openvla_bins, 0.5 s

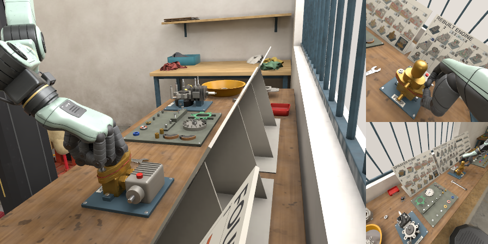R -167 93 608, 11 89 44, 98 -4 -18, 0, tips 22 41 129, 25 68 131, 8 54 76, -14 52 67. Base. Camera 363, -7 -95 -32

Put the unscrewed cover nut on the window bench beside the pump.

122 117 124 128 128 128 0 128 128 128 128 128 128 128 128 128 128 128 128 128 128 128
